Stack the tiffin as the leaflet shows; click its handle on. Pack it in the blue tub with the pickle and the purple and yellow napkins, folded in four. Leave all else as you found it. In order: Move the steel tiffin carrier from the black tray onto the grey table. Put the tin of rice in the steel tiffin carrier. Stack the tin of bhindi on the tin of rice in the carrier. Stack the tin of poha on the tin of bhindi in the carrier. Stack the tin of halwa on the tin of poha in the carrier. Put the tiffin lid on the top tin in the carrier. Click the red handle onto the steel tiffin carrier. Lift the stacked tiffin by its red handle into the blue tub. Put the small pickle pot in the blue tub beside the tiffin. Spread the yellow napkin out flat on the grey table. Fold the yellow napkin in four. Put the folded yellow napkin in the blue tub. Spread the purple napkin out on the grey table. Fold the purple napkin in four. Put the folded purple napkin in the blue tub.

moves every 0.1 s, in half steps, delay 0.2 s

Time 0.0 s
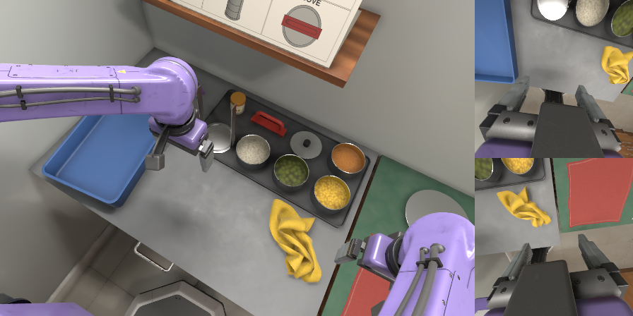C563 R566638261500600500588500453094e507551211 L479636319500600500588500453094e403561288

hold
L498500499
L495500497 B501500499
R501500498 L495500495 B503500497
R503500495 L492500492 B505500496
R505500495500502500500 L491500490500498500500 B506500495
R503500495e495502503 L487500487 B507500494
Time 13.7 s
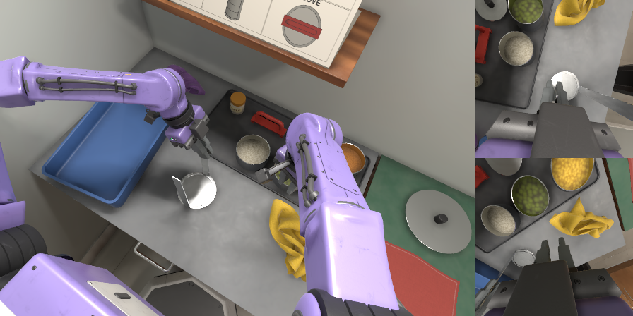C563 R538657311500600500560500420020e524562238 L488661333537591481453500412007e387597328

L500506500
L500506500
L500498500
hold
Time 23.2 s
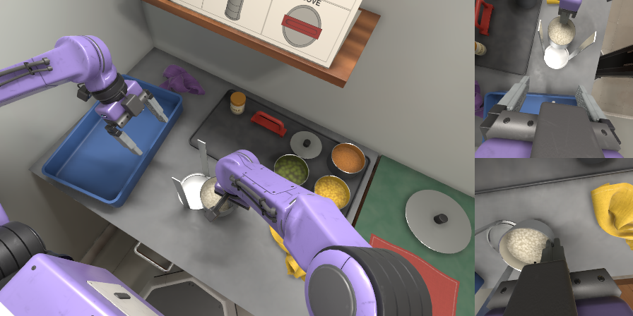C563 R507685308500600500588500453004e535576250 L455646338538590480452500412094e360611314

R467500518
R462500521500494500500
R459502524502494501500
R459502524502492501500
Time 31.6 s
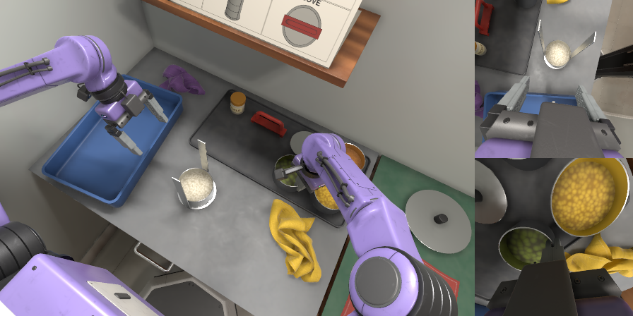C563 R555690323500600500545500411004e553592250 L455646338538590480452500412094e360611314

R496456499500498500500
R488452495500496500500
R475456490500490500500
R461462483500484500500
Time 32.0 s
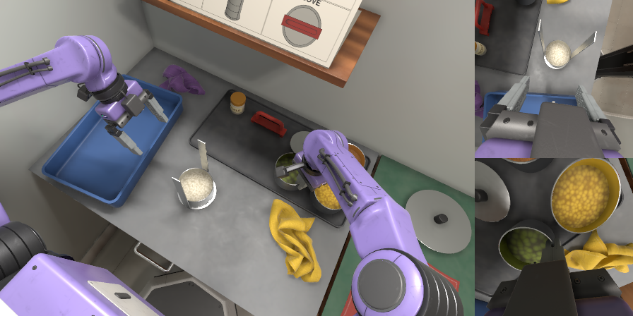C563 R555686323500600500545500411004e553589249 L455646338538590480452500412094e360611314

R445470476500476500500e497468480
R434476473500472500500
R427480470500468502500
R425480469500468502500
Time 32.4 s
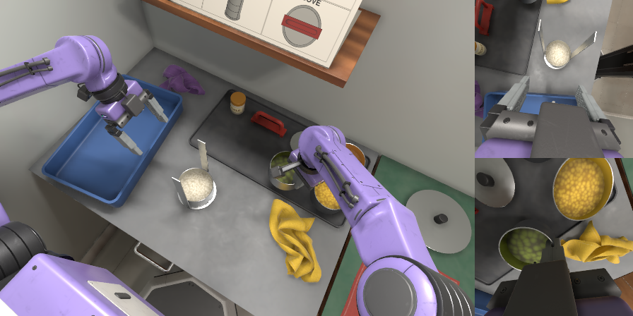C563 R550679321501600500551500414004e552583247 L456646338538590480452500412094e360611314

R424482467500466502500
R424482467500466500500
R425482469500468500500
R425484471500468500500e487480491
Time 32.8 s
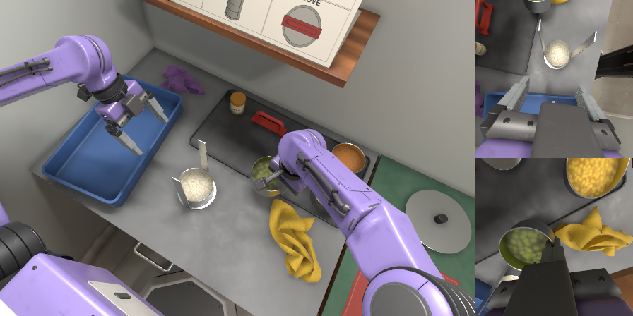C563 R537676315500600500567500426004e550578244 L455646338538590480452500412094e360611314

R426486473500472502500
R427490476500474502500
R426494485500478502500
R428498490498482500500
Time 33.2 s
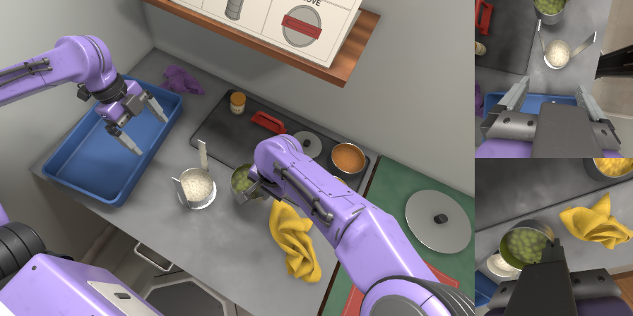C563 R525673310501600500580500439004e548574242 L455646338538590480452500412094e360611314

R435500495498486500500
R442500497500488500500
R458500498
R470500497500494502500
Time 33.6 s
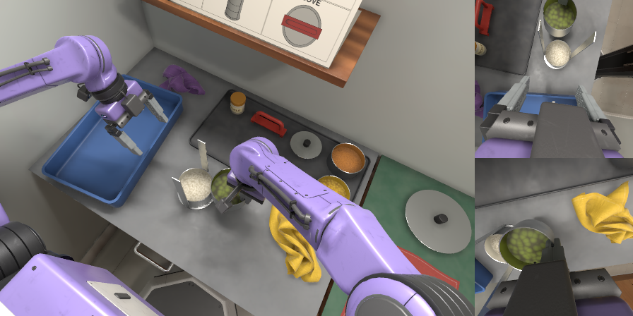C563 R514673308500600500585500448004e543573244 L455646338538590480452500412094e360611314

R483500498500496502500
hold
hold
hold
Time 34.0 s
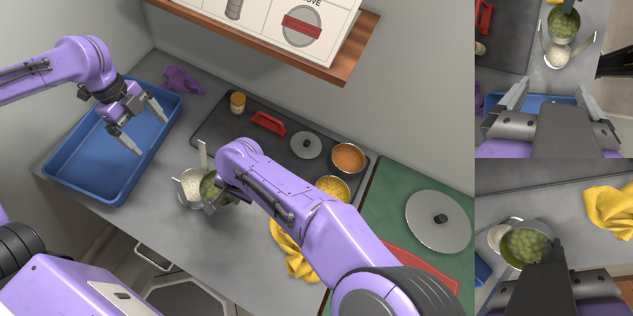C563 R507673308500600500588500452004e540573245 L455646338538590480452500412094e360611314

hold
R499498502
R493498506
R484498510500498500500
R475500514500496500500e491510514
R467500518500494500500
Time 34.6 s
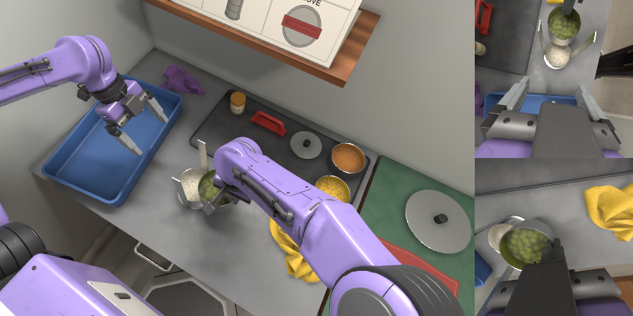C563 R506673308500600500588500453004e540573245 L455646338538590480452500412094e360611314

R462500521502494501500
R460500524502494501500
R459500524502494501500
R459500524500494502500
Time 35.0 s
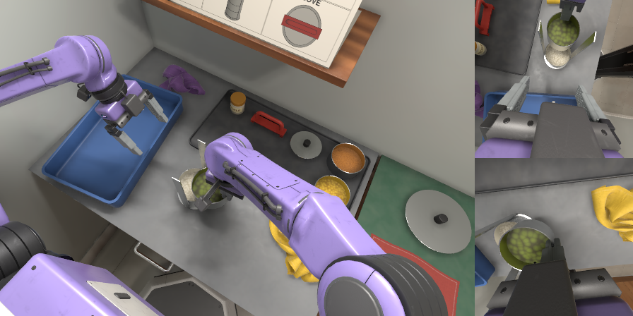C563 R502673311500600500589500455004e537575248 L455646338538590480452500412094e360611314

R459502524500494500500
R464502523500494500500
R469506518
R478508511
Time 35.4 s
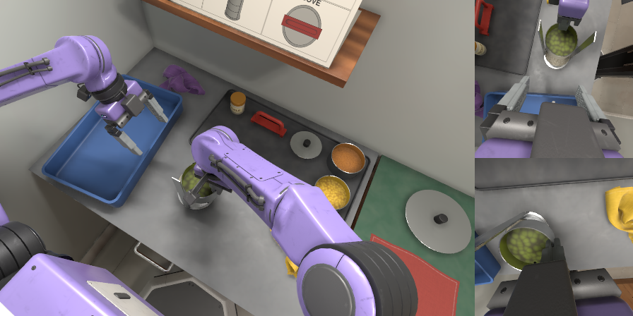C563 R495673315500600500591500458004e533577252 L455646338538590480452500412094e360611314

R487510507502498501500
R495508503
R499506502
hold
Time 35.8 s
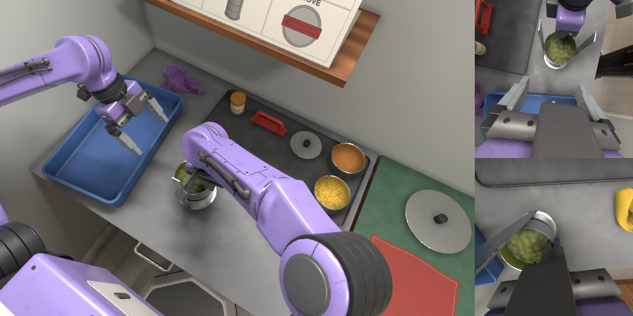C563 R490675317500600500592500460004e529579254 L455646338538590480452500412094e360611314

hold
hold
hold
R500500498
R500502498
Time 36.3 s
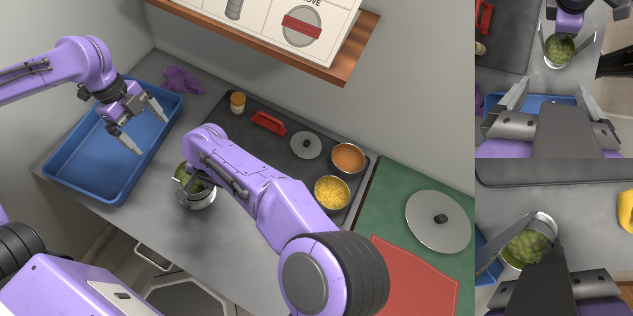C563 R490676318500600501592500460004e529580255 L455646338538590480452500412094e360611314

R500504498
R500506500
R500506500
R500506500e505510505
R500504500
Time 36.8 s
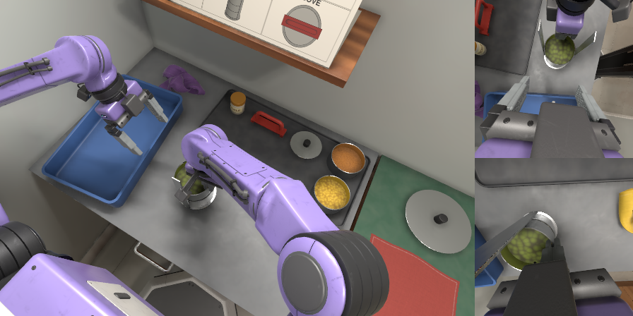C563 R490677317500600501592500460004e529580255 L455646338538590480452500412094e360611314

R500504500
R500504500
R500504500
R500504500
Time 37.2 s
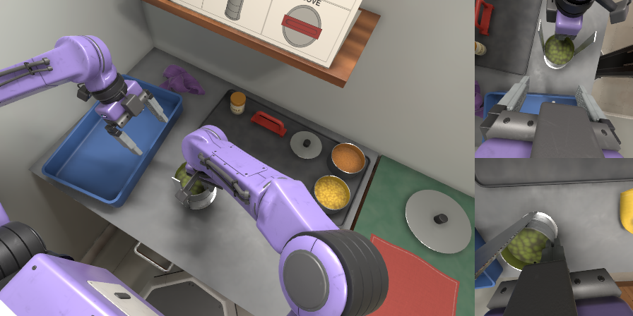C563 R490678318500600501592500460004e529581255 L455646338538590480452500412094e360611314

R500504500
R500504500500500500500
R500506498
hold
R500498500
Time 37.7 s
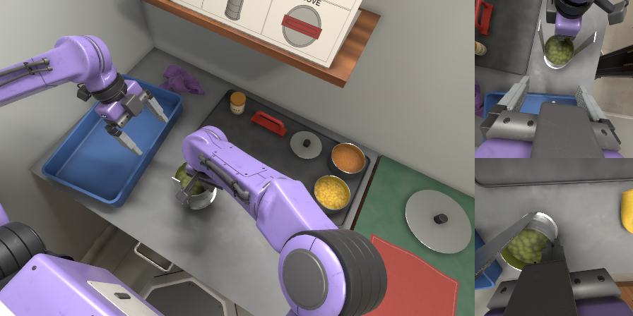C563 R490678318500600501592500460004e529582256 L455646338538590480452500412094e360611314

hold
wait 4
R500500500500500500514
hold
hold
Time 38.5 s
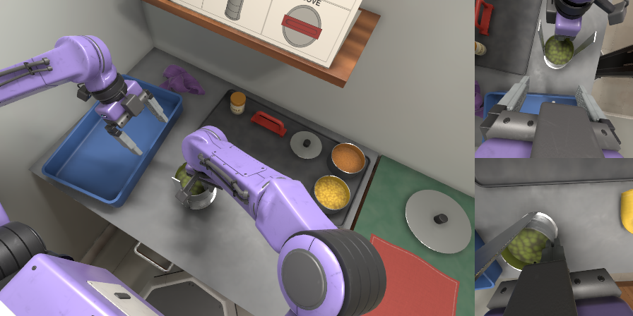C563 R490678318500600501592500460004e529582256 L455646338538590480452500412094e360611314

hold
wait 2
R500496498
R500488498
R500476498
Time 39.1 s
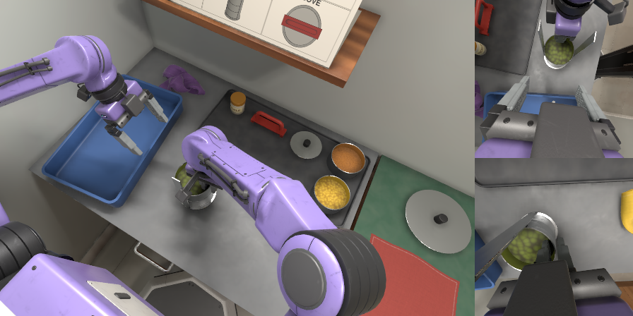C563 R490678318500600501592500460018e529582256 L455646338538590480452500412094e360611314

R502466500
R507458496
R517456494500502500500
R536458485498506500500
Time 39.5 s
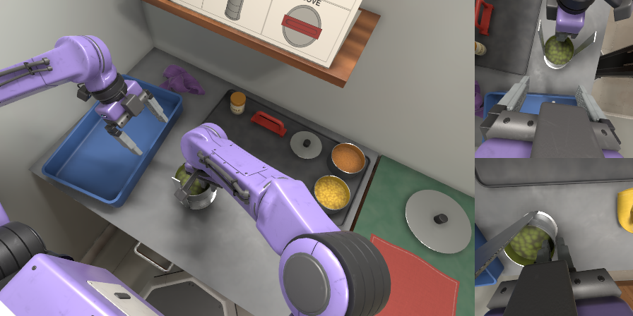C563 R490674317500600501592500460018e529580255 L455646338538590480452500412094e360611314

R553466481498508500500
R574476476498512500500e549478464
R588484471498514500500e556482460
R596492473500518500500e558486459
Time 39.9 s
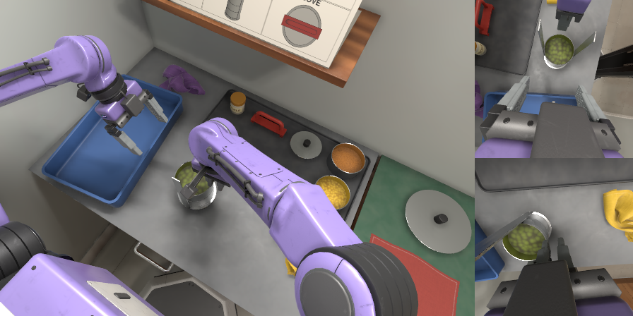C563 R496668315500600500591500458018e532576251 L455646338538590480452500412094e360611314

R601500476500520500500
R601506482500522500500
R604510488498522499500
R604510489498524499500
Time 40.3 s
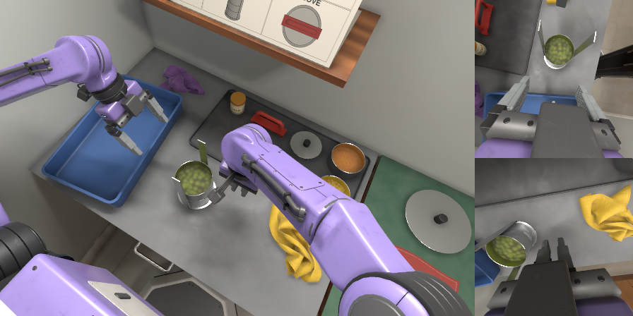C563 R512667311499600500586501449018e542573244 L455646338538590480452500412094e360611314

R605512491498524499500e544508477
R604512489500524500500
R604514489500524500500
R605512491500524500500
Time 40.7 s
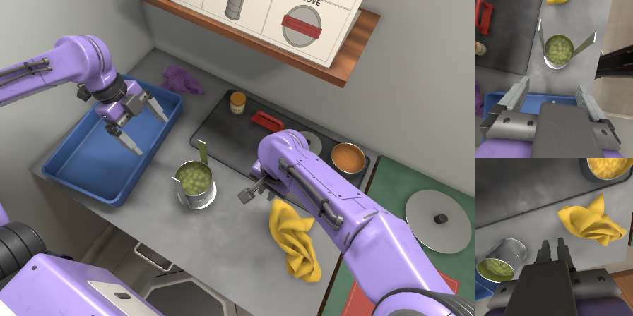C563 R529668310500600499578500438018e549573239 L455646338538590480452500412094e360611314

R603512492500524498500
R603512492500524498500e534516480
R602514490500524498500e535518481
R604514489500524500500e537522481
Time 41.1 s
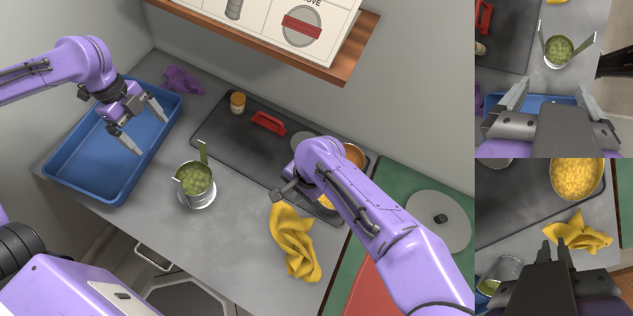C563 R546671308499600500569500428018e556575236 L455646338538590480452500412094e360611314

R604512489500524500500e531520484
R604512489500524500500e530522487
R601512490500524498500e526524490
R595518492500522498500
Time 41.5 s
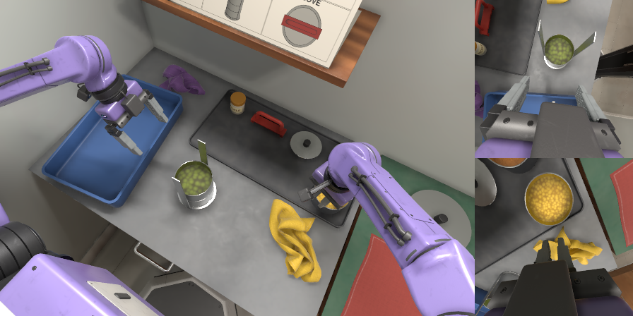C563 R561673307499600499560500420018e561578233 L455646338538590480452500412094e360611314

R581524493500518498500
R561532496502514500500
R540540497502510500500
R520548497
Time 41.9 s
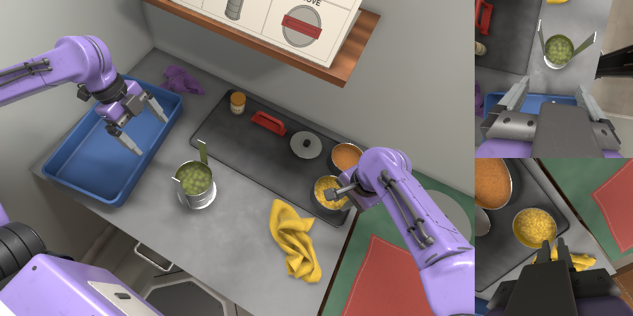C563 R577675306500600499549499413018e566583232 L455646338538590480452500412094e360611314

R508554498
R502552500
R500546500
R500534500
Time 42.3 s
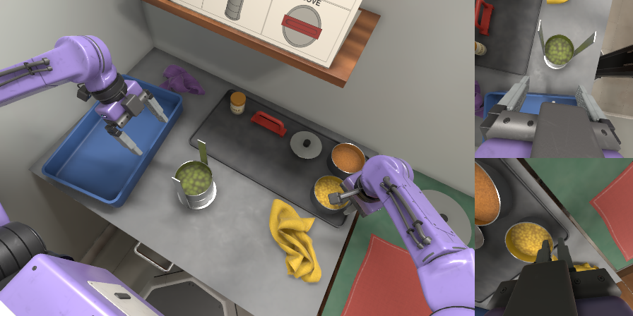C563 R582684305500600500545500411018e567587233 L455646338538590480452500412094e360611314

R500524500
hold
R500506500
hold
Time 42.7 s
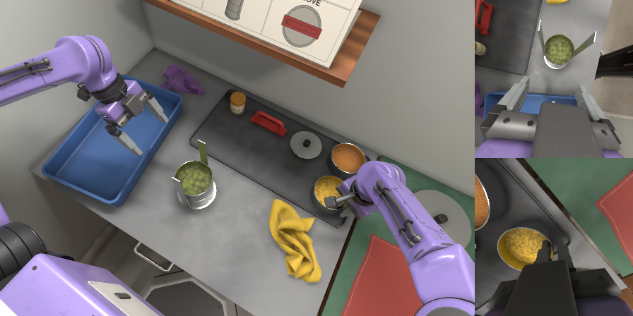C563 R582690305500600500545500411018e568590235 L455646338538590480452500412094e360611314

hold
hold
R500500500500500500482
hold
hold
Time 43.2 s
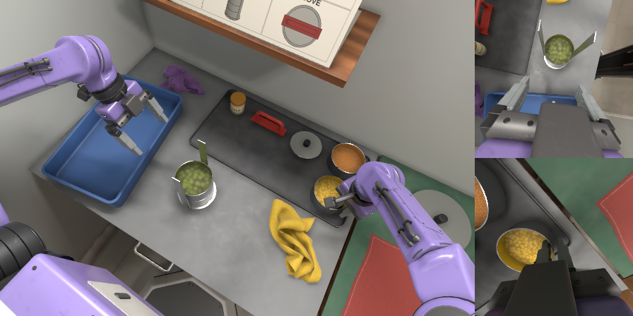C563 R582690305500600500545500411018e568590236 L455646338538590480452500412094e360611314

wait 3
R500496498
R500490498
R500478498
R498464499e503486487
R495454497
